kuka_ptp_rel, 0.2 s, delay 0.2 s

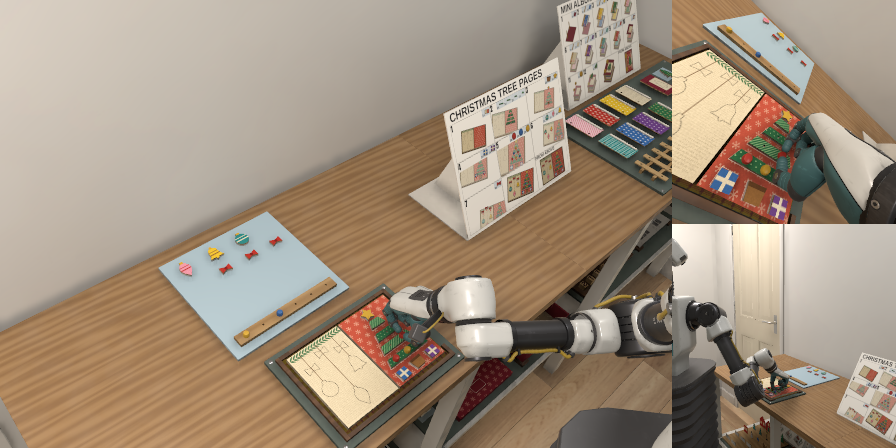R joints -18 31 122 -1 -81 61, 334 -395 27, -3 3 -100, 71 -70 -4, 2, tips 18 33 107, 19 56 108, 7 44 66, -10 42 58, -21 41 53. Torso joints 365. Base. Camera 502 309 1008, -1 -71 -71, -99 -7 9

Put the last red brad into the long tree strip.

GRIP(8.0)
SET_thumb({thumb_x 0.2, thumb_y -3.9, thumb_z 0.6})
SET_index({index_x -0.6, index_y 4.2, index_z 0.0})
SET_little({little_x -0.4, little_y -1.1, little_z 1.1})
